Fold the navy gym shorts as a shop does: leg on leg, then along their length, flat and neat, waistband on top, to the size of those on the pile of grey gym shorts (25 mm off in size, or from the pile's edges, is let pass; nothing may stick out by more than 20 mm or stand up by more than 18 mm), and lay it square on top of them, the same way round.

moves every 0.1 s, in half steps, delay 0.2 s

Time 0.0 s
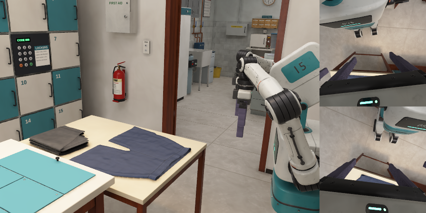C517 R600608596501600500467500406128e659566635 L584608530500600500467500406128e591560457

hold
R500496500 L500496500
R500484500e500484500 L500484500e500484500
R500468500e500468500 L500470500e500466500
R500456500e500458500 L500458500e500458500
R500450500e498456496 L500448500e501458503
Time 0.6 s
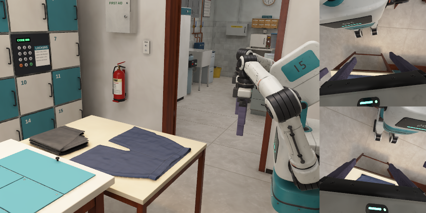C517 R600605596501600500467500406128e659565634 L584605530500600500467500406128e591559457

R500454500e499458497 L500452500e501458503
R500458500e500460500 L500458500e500460500
R500460500e500460500 L500460500e500460500
R500460500e500460500 L500460500e500460500
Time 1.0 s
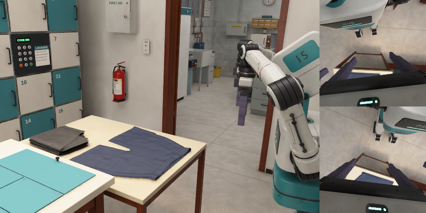C517 R600595596501600500467500406128e658555634 L584595530500600500467500406128e591550458

R500460500e500460500 L500460500e500460500
R500460500e500460500 L500462500e500460500
R500462500e500460500 L500462500e500460500
R500470500e501462503 L500468500e499460497
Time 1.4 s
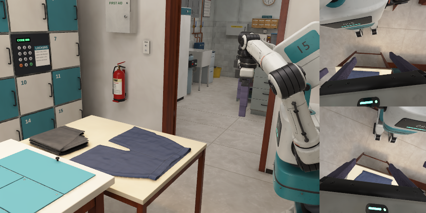C517 R600586596501600500467500406128e658547634 L584585530500600500467500406128e591541458

R500482500e501472506 L500482500e498470496
Re501488503
hold
hold
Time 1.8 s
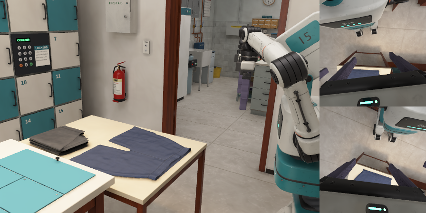C517 R600580596501600500467500406128e659539635 L584580530500600500467500406128e591533457

hold
hold
R500500500 B504500498
B514500492
B528500483
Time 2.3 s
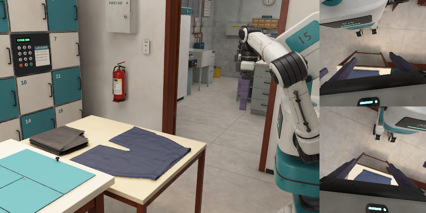C517 R600580596501600500467500406128e659539635 L584580530500600500467500406128e591533457

B542499475
B552498469
L498500503 B558498465
B559498464
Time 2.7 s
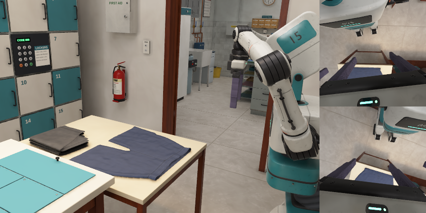C517 R593580602500600500463500407128e653539638 L574580537500600500463500407128e577532464

B555498466
L500500500 B548499471
B537499478
B524500486
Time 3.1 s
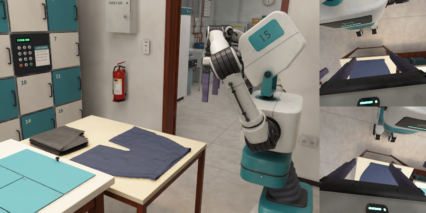C517 R578581619501600500453500412128e642539648 L552580556500600500453500412128e548532483

B509500494
B501500498
hold
B502500499
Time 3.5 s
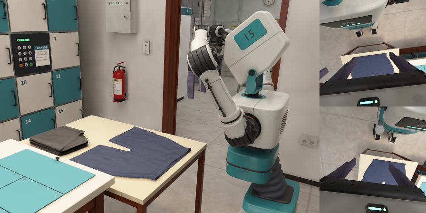C517 R571581627501600500449500414128e637539653 L543580566500600500449500414128e535532493

B504500498
B505500498
B505500497
B506500496
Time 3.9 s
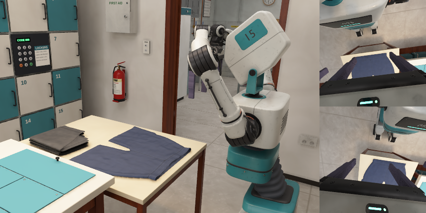C517 R572580627501600500449500414128e637539653 L543580566500600500449500414128e534532494

B507500496
B508500496
B508500495
B508500495
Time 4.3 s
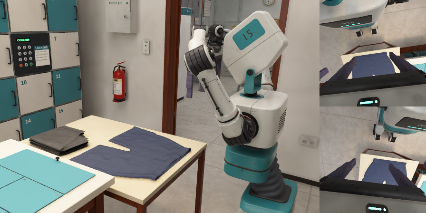C517 R570580629501600500448500415128e636539654 L541580568500600500448500415128e532532496

B509500495
B510500494
B510500494
B510500494
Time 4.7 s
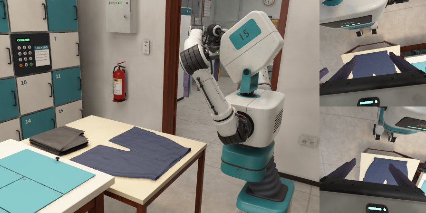C517 R568580631501600500446500416128e634539656 L538580571500600500446500416128e528532499

B510500494
B511500493
B511500493
B511500494
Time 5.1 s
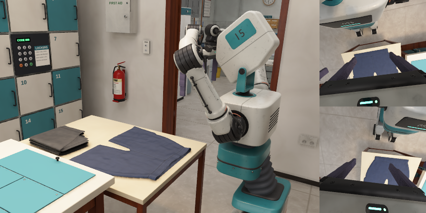C517 R566580635501600500445500417128e633539658 L535580574500600500445500417128e523532503

B510500494
B510500494
B510500494
B510500494
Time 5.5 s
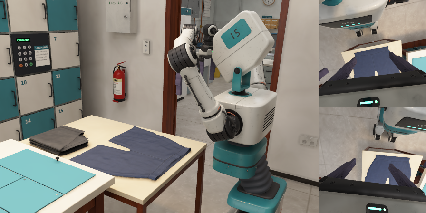C517 R564580638501600500443500418128e631539660 L531580579500600500443500418128e518532507

B509500494
B509500494
B508500495
B508500496
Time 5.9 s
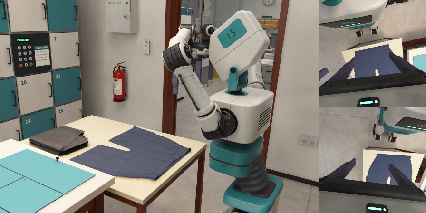C517 R562580641501600500442500419128e629539662 L528580582500600500442500419128e514532511

B507500496
B506500496
B506499496
B505499497
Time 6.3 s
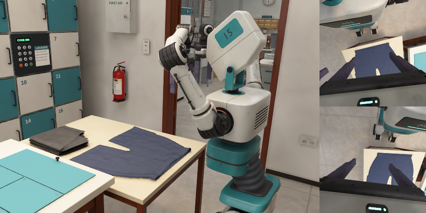C517 R560580644501600500441500420128e628539663 L526580585500600500440500420128e510532515

L500500500 B504500498
B503501498
hold
hold
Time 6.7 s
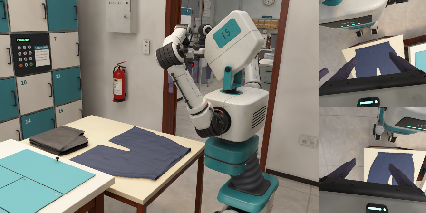C517 R560580646501600500440500420128e627539665 L524580588500600500440500420128e508532517

hold
hold
hold
hold
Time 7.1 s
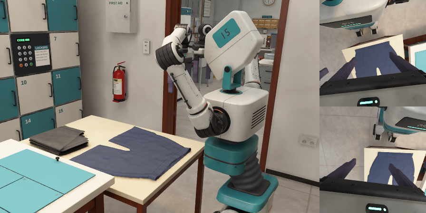C517 R559580646501600500440500420128e627539665 L524580588500600500440500420128e508532517

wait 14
R481508514502514504492 L495514504501484498492
R462516530503528507484 L489528509501468498484
R453522536503532507500 L486532513501462496500
R454522534503534509488 L489532512501460496475
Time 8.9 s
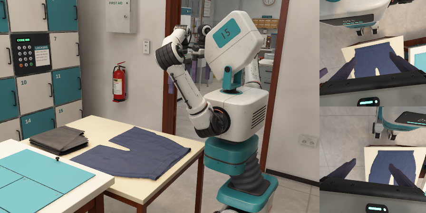C517 R557581648499600501434500425126e627539665 L523582588501600501446501416128e508533517

R456520532503534509500 L490532510502462497500e490506500
R457522534502532508492e480510511 L492532512501462498492e486508503
R456524535502532508500 L491534513501462496500e491506506
R456524535502532508491 L491534516501464496492e495504507
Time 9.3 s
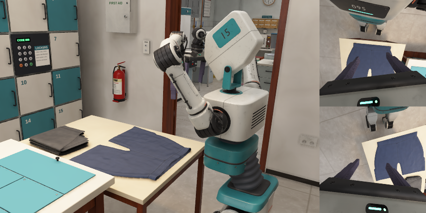C517 R547586655494600504417497444096e623539665 L521589591503600502473502404095e506534517

R458524532502532511500 L495532514501464496500e486510510
R458524532502532511492e480516518 L495532514498462496492e483512510
R457526534500534510500e476520520 L495534514499462494500
R457528534499534509492e480512511 L497534515499464494492
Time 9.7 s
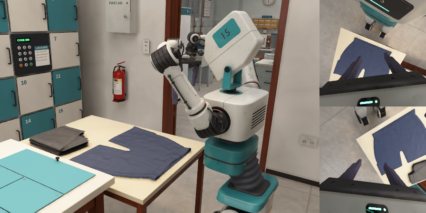C517 R537592663488599507406491466079e619540667 L520597594506600503502502400079e504535518

R458526532499532512500e483504503 L500532514499464494500
R459526530499532512492 L501534513498464496491
R460528533499532512500 L501536513498464496500
R458528532499532512491 L503534514498464496492
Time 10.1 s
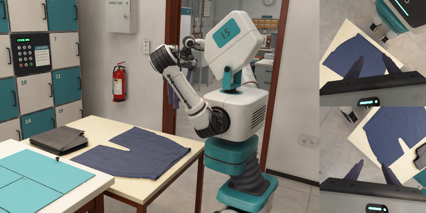C517 R528598670483598510402484491063e614543670 L519604597509600503530500405062e503536520

R458530532496532512500 L504534512499464494500
R460530533496532512492 L505534513499466494492e486512513
R462532534496530512500 L507536517497466493500
R460534533498530513500 L507538517497466493500
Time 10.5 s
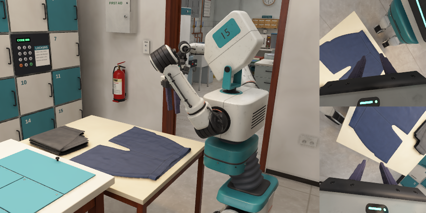C517 R519604677478597513404476515046e609545671 L520612600511599504555497416046e503536523

R460536533497532515500e479526520 L509538518497466493500
R460534533495532514500e480532522 L511536520496464492500
R461536536495530514500 L511538522495464494500
R462538534495528514500 L512538525495466494500
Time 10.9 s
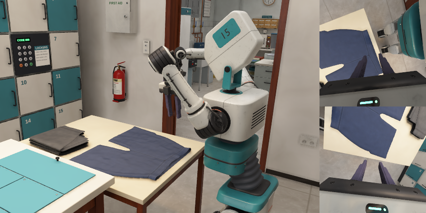C517 R510612685472595517413468538046e605549673 L522620604515599505574492434046e501537527

R461538531494530515500 L513538524496468492500
R461538531494530515500e480532515 L513538524496466492500
R464538531493528514500 L513536524495466494500
R464538531491528516500 L515536525493466493500
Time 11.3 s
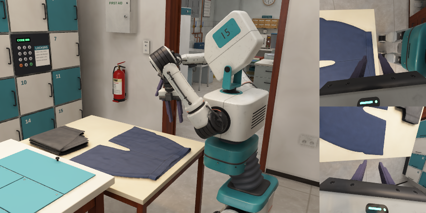C517 R502620692467592520428462558046e600554675 L524629609520598505588485456046e502538534

R465538529491528516500 L515536525493468493500
R466538528493528514500 L513536524492468494500e513504538
R466538525493528514500e480528508 L513534524492468494500e515504537
R467538523491528516500e482536512 L512534521492468494500
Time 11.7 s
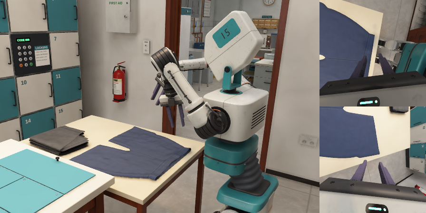C517 R494629699461590522447459575046e595560678 L527637614523597505596478481046e504540542

R468538524489528516500 L512532521491468496500
R470536523489528516500 L512532521491468496500
R471536521490528515500 L512532521491468496500
R469536520490526515500 L514532519490468498500
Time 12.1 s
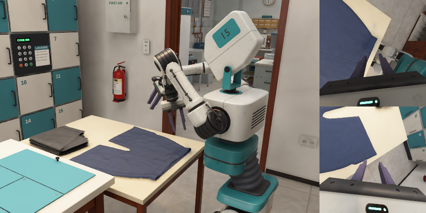C517 R487637704456587524469461587046e591567680 L530644619526597504596474507046e507541551

R470536518490526515500 L514532519490468498500e508518535
R474536521489526516500 L514530519488468496500e498524530
R472536519489526516500e485540507 L514530519488470496500e494528530
R473538518489524516500 L514530519488470499500e494528530
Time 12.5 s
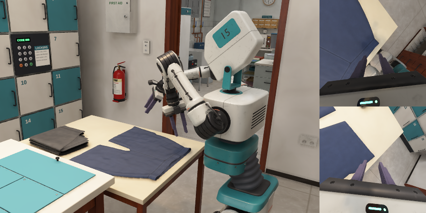C517 R480645708452584526492466594046e586572679 L533651624528596502591473532046e509544559

R475538519487524515500 L515530520488468499500e495528528
R473536518487524515500 L515530517487468498500e498530528
R474536516486524517500 L515528517487470498500e499530529
R477538516486524517500 L515528517488470499500e501530527
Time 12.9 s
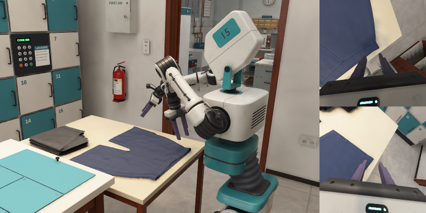C517 R474653713448581528514476596046e582580680 L536658628529596499580476555046e508551565

R477538516487524515500 L516528519487470501500e501532527
R478538514487524515500 L516528519486470500500e502534528
R479536512486524517500 L514526519486470500500e503534527
R482534512485522514500 L513524516487472501500e505532525
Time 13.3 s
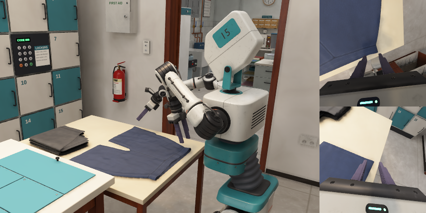C517 R469662716443577529534489594046e578588679 L540664632530595496565483574046e508558572

R487522508492512509500 L510514510492482502500e503518514
L503506502
hold
R501500498500500500500
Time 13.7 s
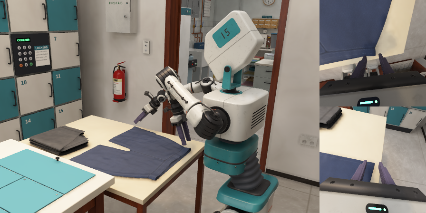C517 R466668718441574531546500589046e574594677 L542668634530595493551490585046e509564577

hold
hold
R498514503 L502514501498500503500e500514507
R493528503 L503530502495500504500e497532515
R492534502 L503534502493500503500e496538517
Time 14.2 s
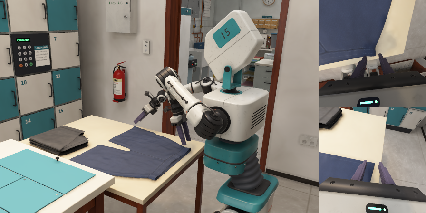C517 R466668718440574531546500589046e575594677 L542668634530595493552490585046e509564577

R491528503 L502530501493500503500e495536514
R493524503 L502526501495500504500e496532512
R496522502 L501522503e498526510
R496518502 L501518503498500503500e500520507
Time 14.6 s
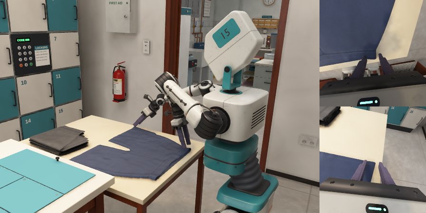C517 R464674719440574530546500589046e572599675 L543675635528595489552495585046e508572580

R496516502 L500516500496500502500e500520507
R496514502 L500514500496500502500e500520507
R497514501 L500514500e498516503
R498512499 L500514500499500502500e494518501
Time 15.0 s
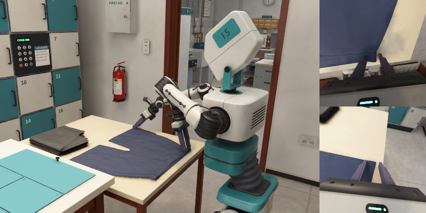C517 R463678719440574530546500589046e570603674 L543679635526596486552498586046e507577582

R497514501 L500516500e495520504
Le494514501
hold
hold
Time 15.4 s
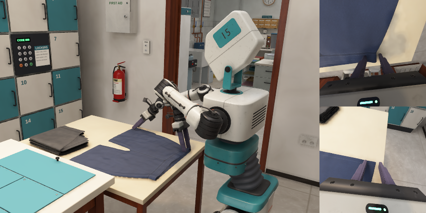C517 R463679719440574531546500589046e569605673 L543680635524596485551501586046e507580582

R501510498499500497494 L500512500501502498494
R501508498499500497488 L500508500501502498488e491510496
L498506499e486510493
R500508500501502498494 L498506496501500498482e484510491
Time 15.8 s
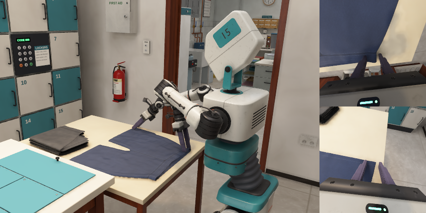C517 R463679719440574530546501589046e569605673 L543680635524596484552501586046e507580583

R499508497 L496508495e484512491
R499508497501500498492 L499508497501500498490e487508491
R498508496 L499508494501500498500e487506491
R499508497499500497495 L499508494501500498495e490502493
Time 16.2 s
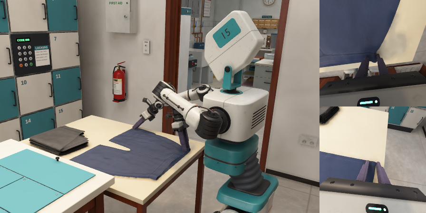C517 R462679718440574531546500589028e569604673 L542680635524596484552501586028e504582581

R499508494 L497508493
R499508494498500499494 L497508493500500500495
R497508493 L498508492
R499508494501500498495 L497508493498502499495
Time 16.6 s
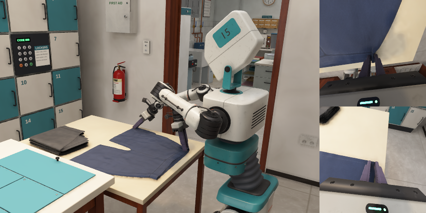C517 R462679718440574531546500589016e569604672 L542679634525596485552500586015e503582580

R497508493501500498495 L497508491498502499495
R497508493 L497508491
R497508493
R497508493 L497508493
